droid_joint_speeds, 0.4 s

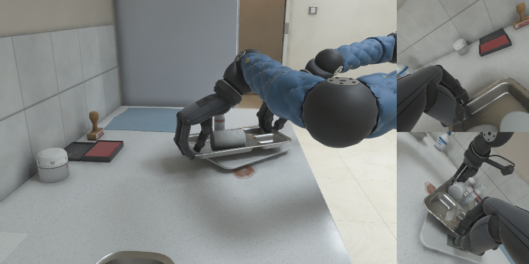R joints 99 -17 -95 72 -118 41 -148, 469 307 52, 20 19 -96, 32 91 25, 1, tips 16 39 124, 24 57 124, 6 57 125, -14 42 56. L joints 74 82 -64 112 45 -95 98, 491 553 52, 11 6 -99, -33 -94 -9, 2, tips 17 -36 123, 24 -54 124, 6 -54 125, -13 -54 122. Torso joints 301. Camera -95 998 345, 74 -59 -33, -62 -78 -1

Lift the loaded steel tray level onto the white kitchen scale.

[-0.01, 0.01, -0.01, 0.00, -0.01, -0.01, 0.01, 1.00, 0.000, 0.000, 0.000, 0.000, 0.000, 0.000, 0.000, 0.000, 0.000, 0.000, 0.000, 0.000, -0.01, 0.00, -0.01, 0.00, -0.01, 0.01, 0.01, 1.00, 0.000, 0.000, 0.000, 0.000, 0.000, 0.000, 0.000, 0.000, 0.000, 0.000, 0.000, 0.000, 0.000]
